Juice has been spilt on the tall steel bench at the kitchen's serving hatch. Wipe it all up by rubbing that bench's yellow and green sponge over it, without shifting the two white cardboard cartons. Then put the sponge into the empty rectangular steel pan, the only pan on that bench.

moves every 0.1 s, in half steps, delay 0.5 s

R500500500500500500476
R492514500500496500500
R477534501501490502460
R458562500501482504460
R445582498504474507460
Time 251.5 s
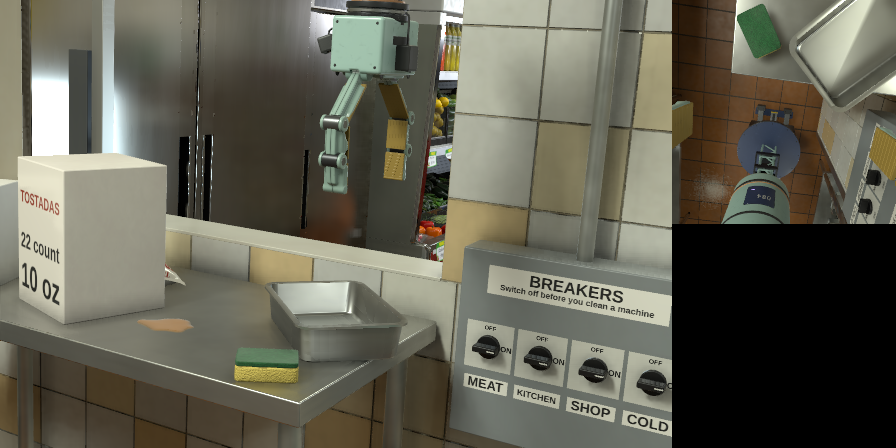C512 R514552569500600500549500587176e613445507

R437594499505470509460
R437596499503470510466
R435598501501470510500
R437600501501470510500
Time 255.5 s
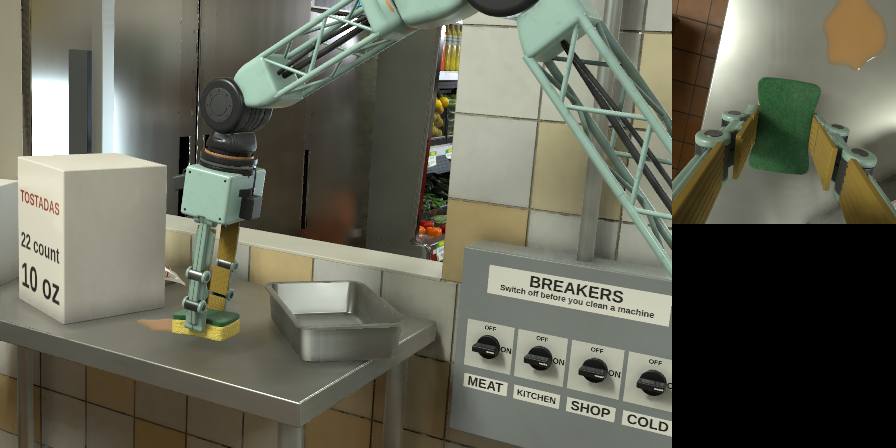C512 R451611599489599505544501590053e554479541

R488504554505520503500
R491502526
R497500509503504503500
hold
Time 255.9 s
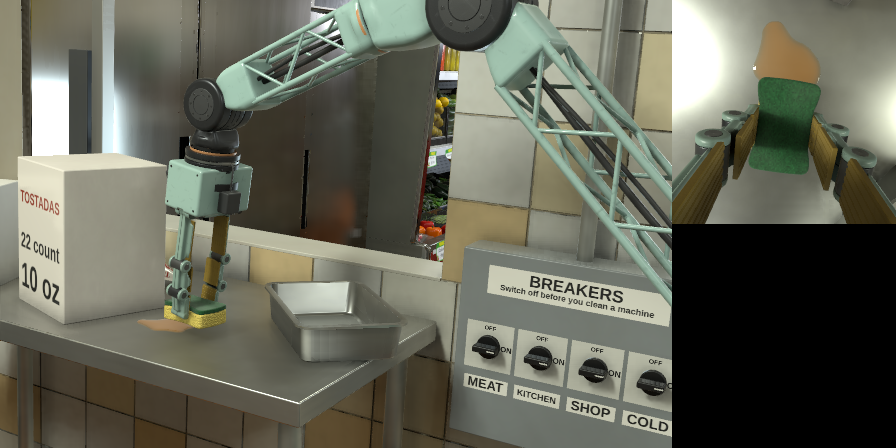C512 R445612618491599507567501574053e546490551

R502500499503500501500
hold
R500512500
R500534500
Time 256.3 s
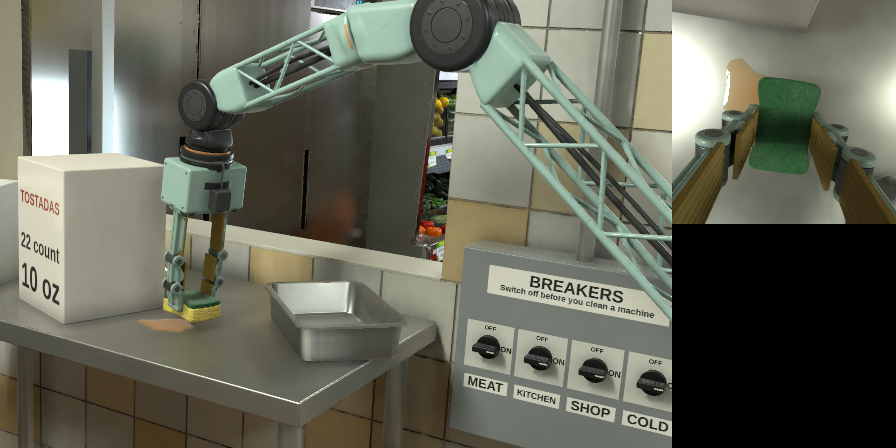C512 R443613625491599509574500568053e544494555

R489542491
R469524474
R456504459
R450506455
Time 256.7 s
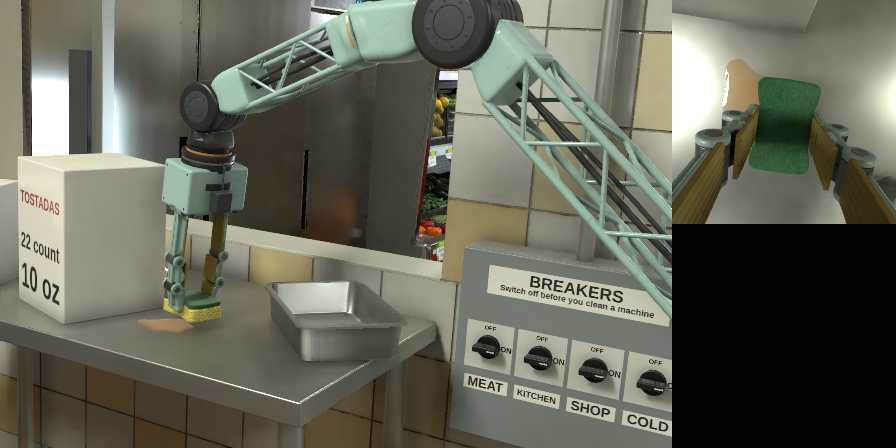C512 R443614625490599510574500568053e544494554

R451506457
R453502456
R451504476
R452504513
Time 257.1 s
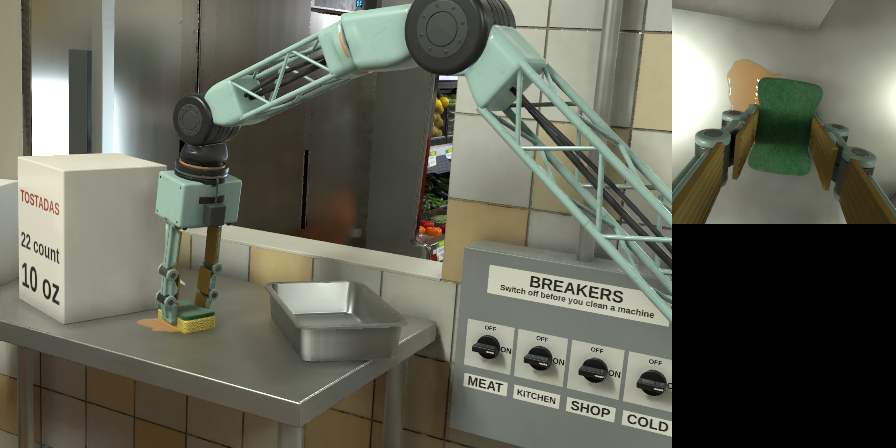C512 R438618621491599510574500568053e540496553

R471506541
R508506546
R539502544
R550502547
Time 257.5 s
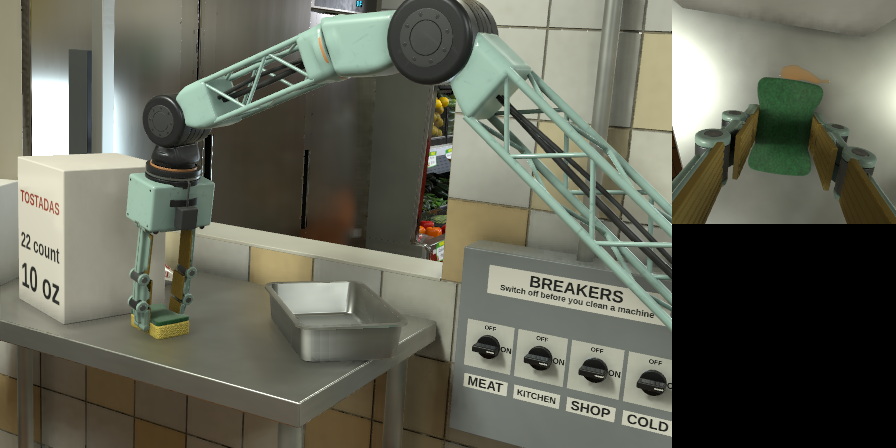C512 R428618613491599511574499567053e534500549

R550504547
R549504543
R542490535500498500500
R528468523502496499500
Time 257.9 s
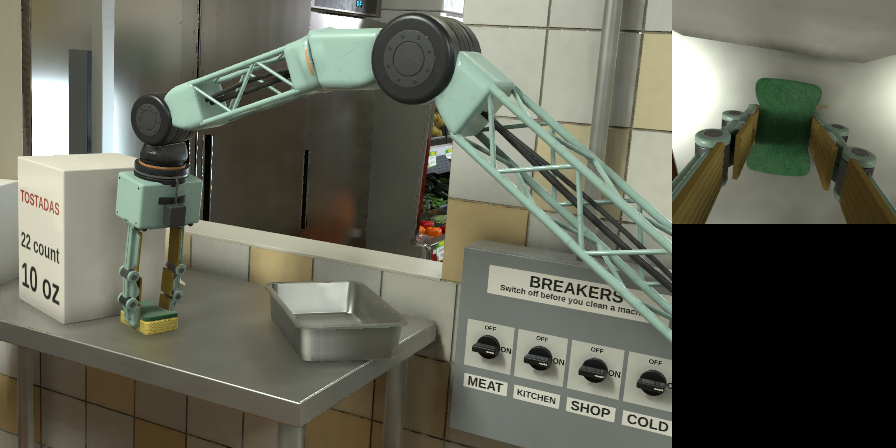C512 R428619621491599510574500568053e533505554

R528442510501490497500
R541420498501482497500
R562418491499478498500
R579426479500476500500
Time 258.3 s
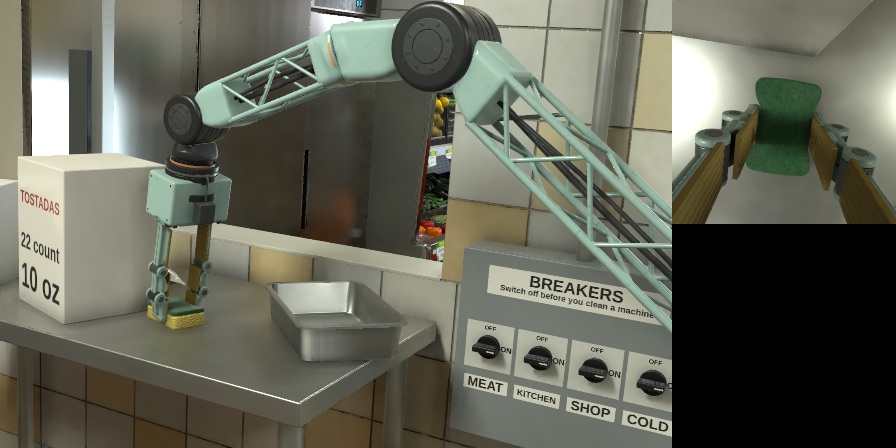C512 R437618630490599510573501568053e540500558

R576448476499476498500
R564464478499482496500
R538480486497490497500
R517494493497496497500
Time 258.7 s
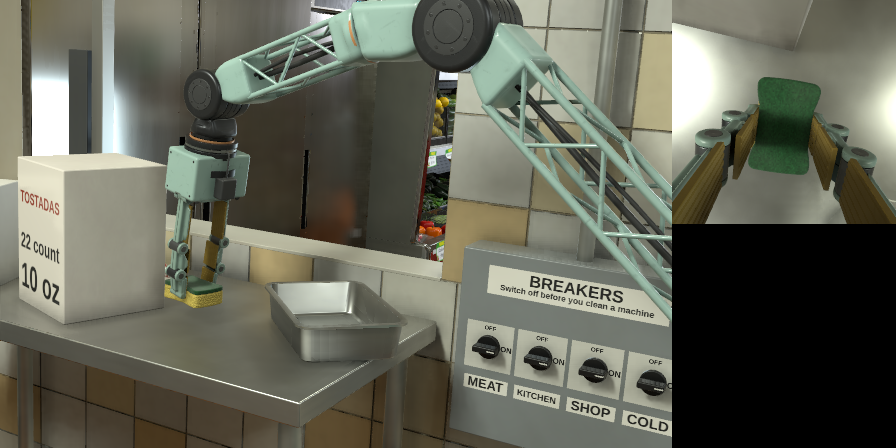C512 R446604631489599510565500576053e549491556

hold
R498502501
hold
R501500502499500498500
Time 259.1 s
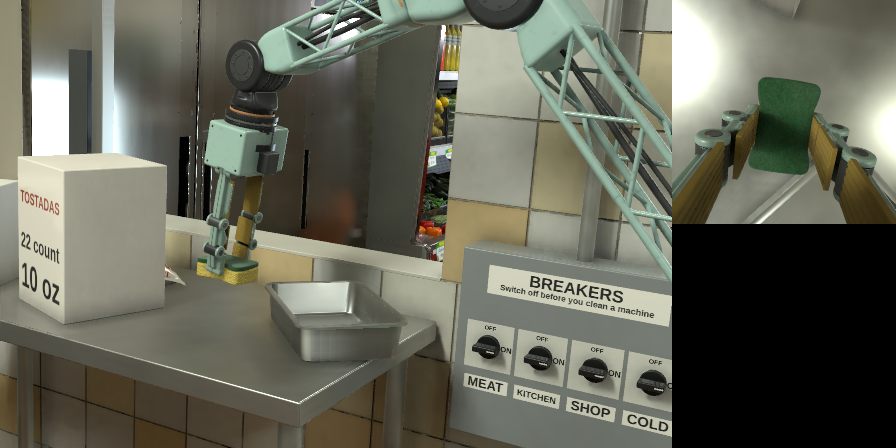C512 R460595626487599509554500584053e561479551

R504500499499498498500
R524500495500492500500
R550498491500484500500
R581494483500474500500
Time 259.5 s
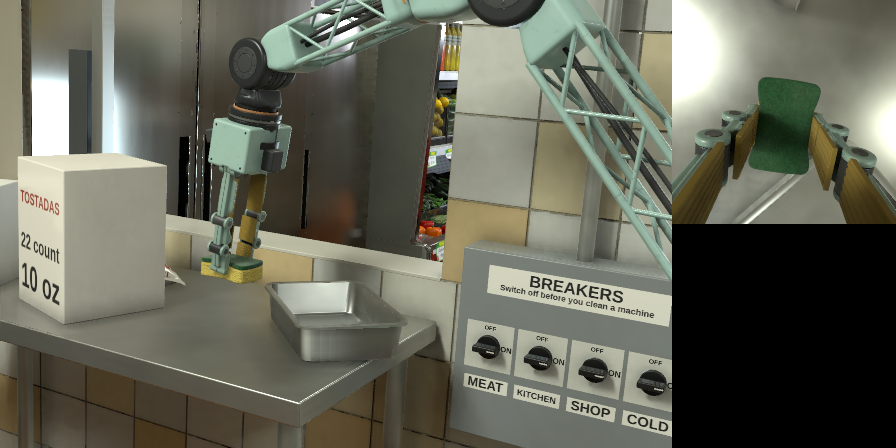C512 R460595626488599508554500584053e561479551

R598496480500468500500
R608498477498464501500
R611498478497464499500
R606504477497464497500
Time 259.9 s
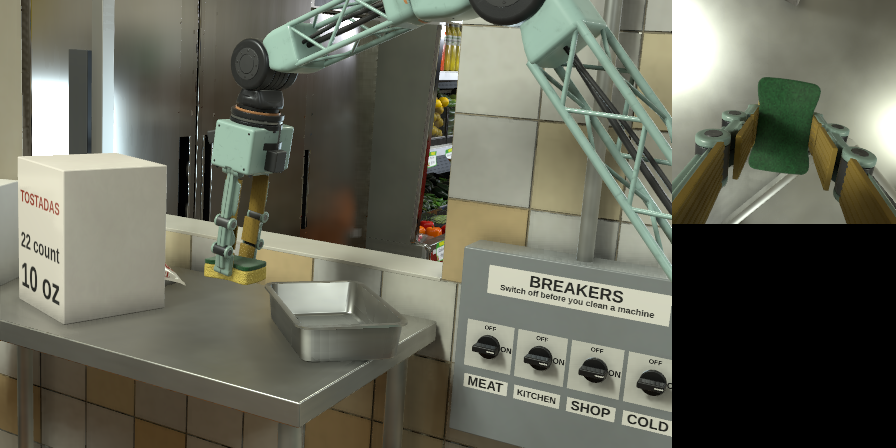C512 R465595625488599507549500587053e564476550

R600516477499466496500
R577542484499474496500
R550568491499484496500
R520586496
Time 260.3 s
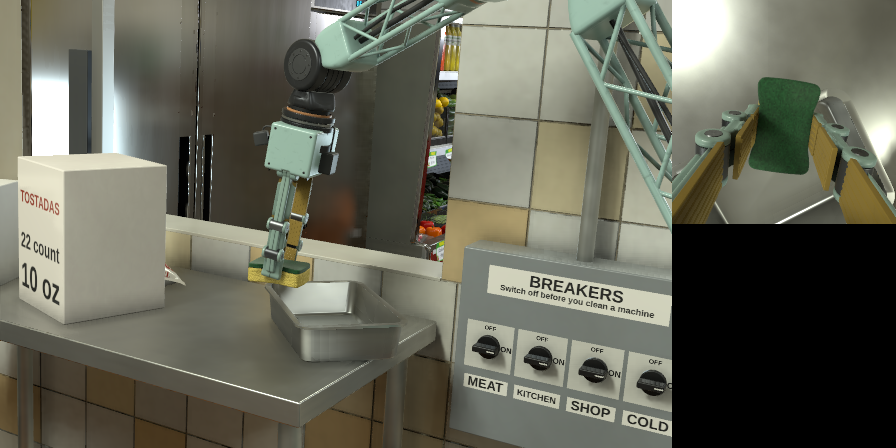C512 R487595621485599504525500597053e580465545

R506584498499498496500
R500562500
R500540500499500498500
R499518498
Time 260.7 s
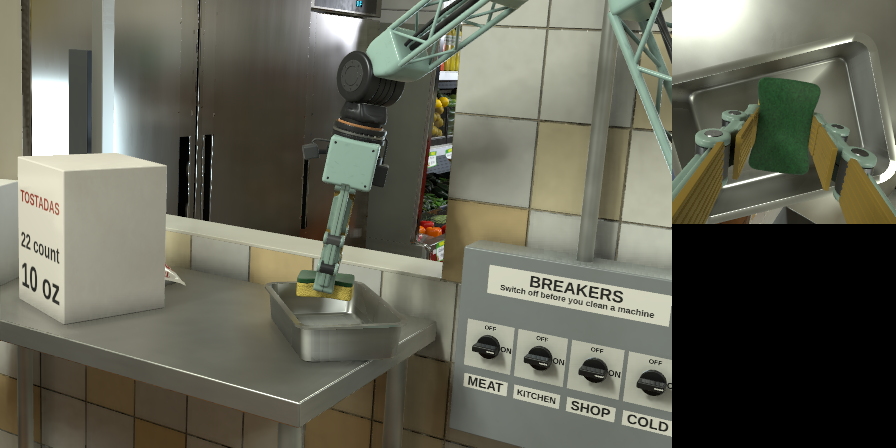C512 R504603618484599502506499600053e589461543

hold
R500502500
hold
R500502500500500500529
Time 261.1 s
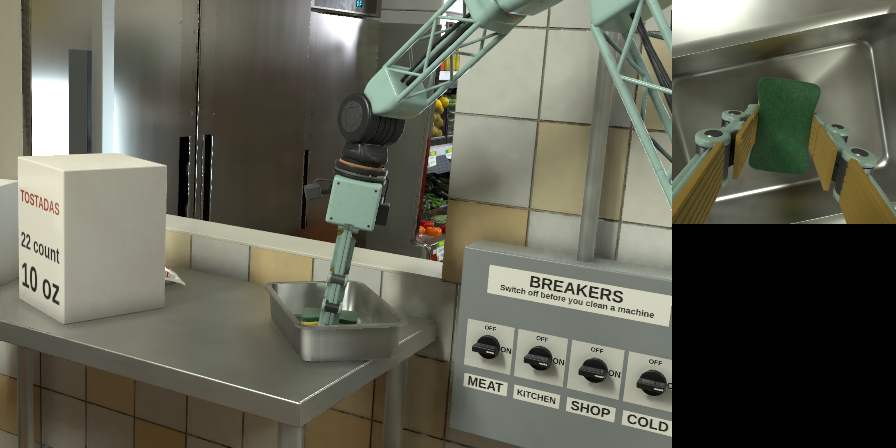C512 R504617618486599501505500600053e584465548

hold
hold
hold
hold
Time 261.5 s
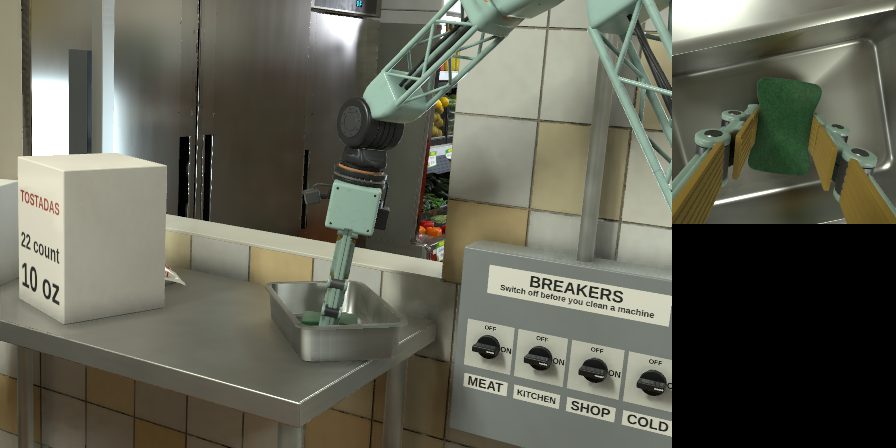C512 R504617617486599501505500600053e584465548

hold
R500496500
R500480500
R500460500
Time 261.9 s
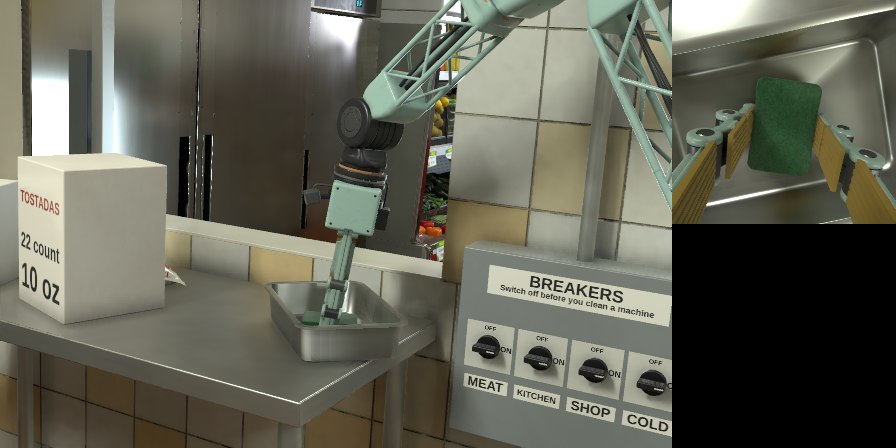C512 R504617617486599501505500600076e584465548

R502434499
R499416498
R498406494
R496406489
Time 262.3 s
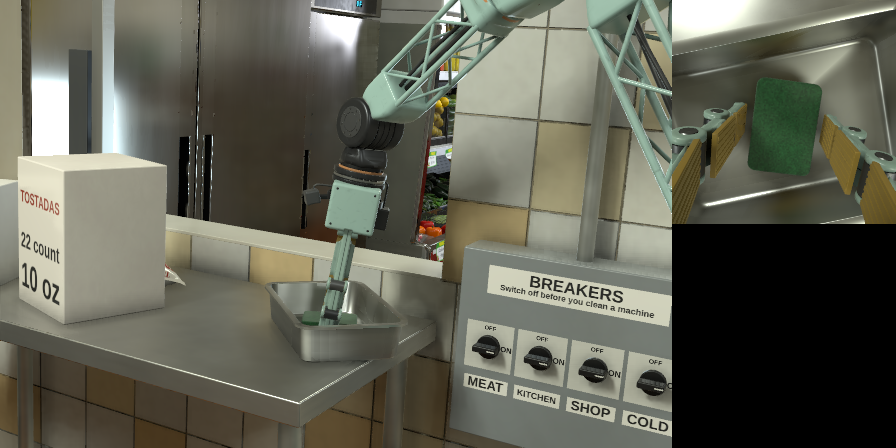C512 R504616617486599501505500600082e584465548

R495412476
R494418468
R496438468
R495458476
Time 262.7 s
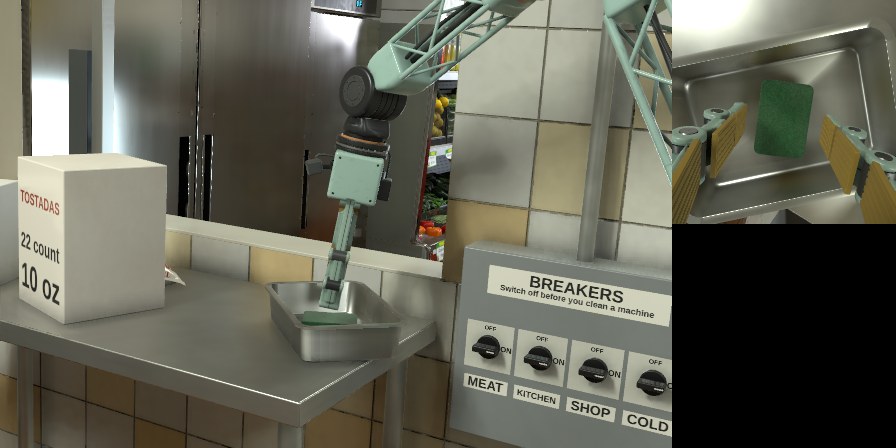C512 R504599617486599501505499600082e590460542

R496480487
hold
hold
hold
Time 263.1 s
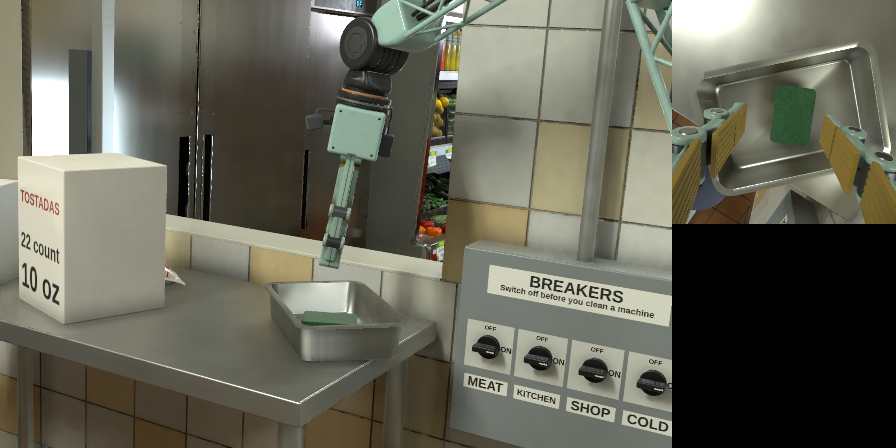C512 R503582611486599502505499600082e595456534

hold
hold
hold
hold
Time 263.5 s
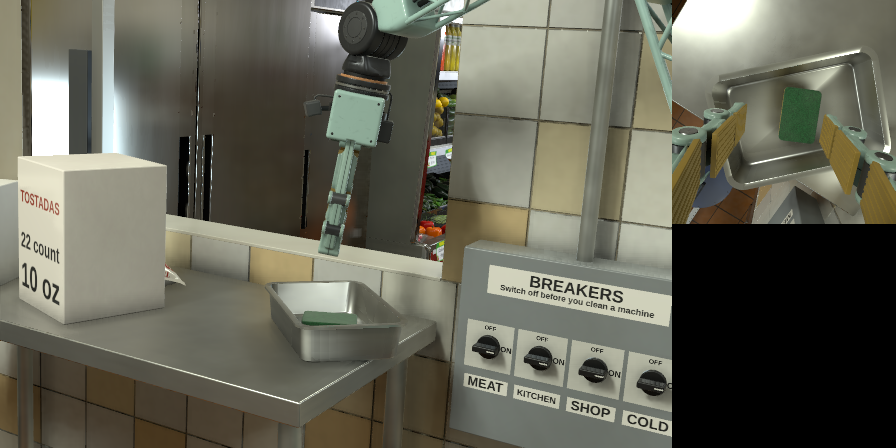C512 R503580609486599501505500600082e596455533

hold
hold
hold
hold
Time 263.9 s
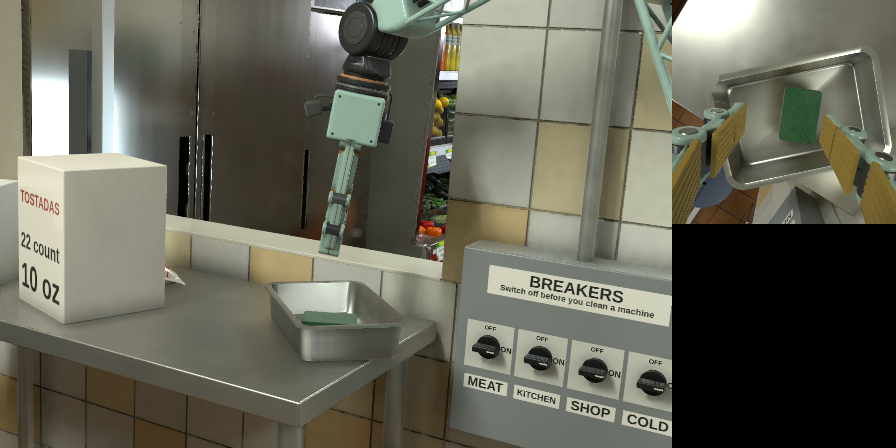C512 R503580610486599501505500600082e596455533

hold
hold
hold
hold
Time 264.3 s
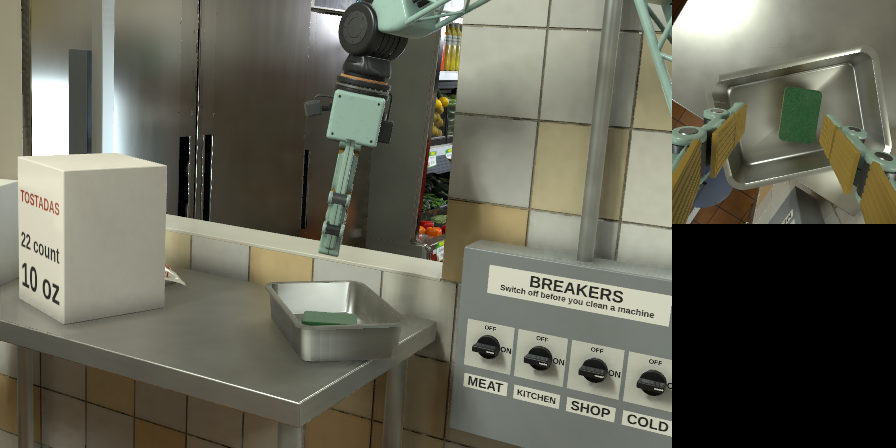C512 R503580610486599501505500600082e596455533

hold
hold
hold
hold
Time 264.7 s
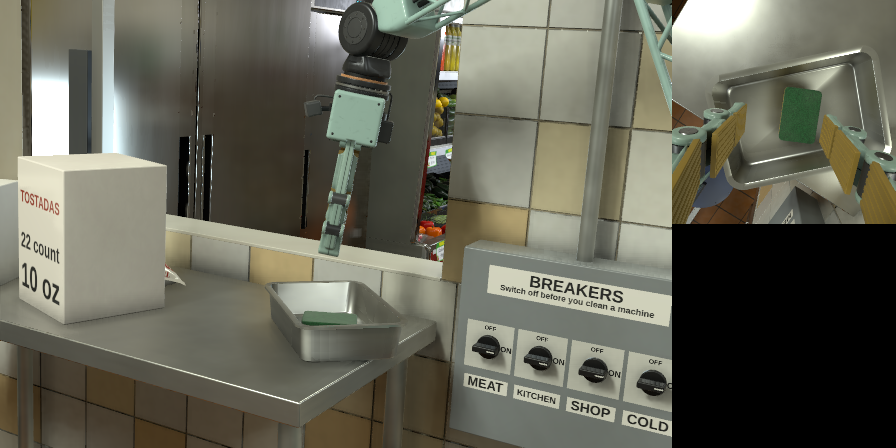C512 R503580610486599501505500600082e596455533

hold
hold
hold
hold
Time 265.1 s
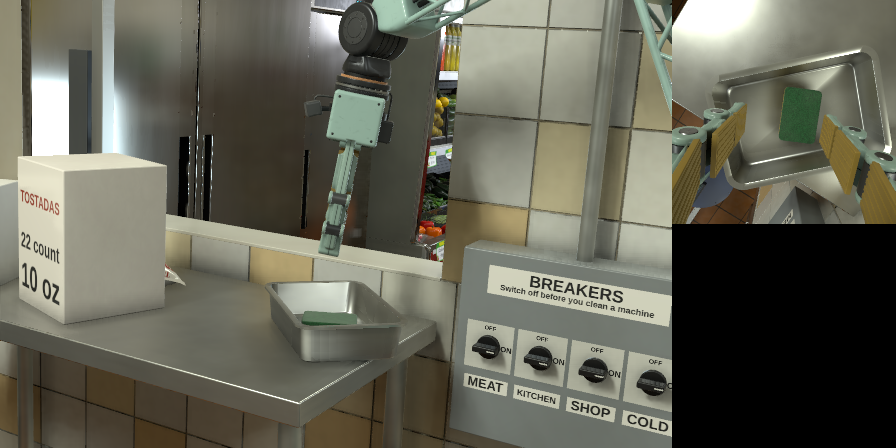C512 R503580610486599501505500600082e596455533

done
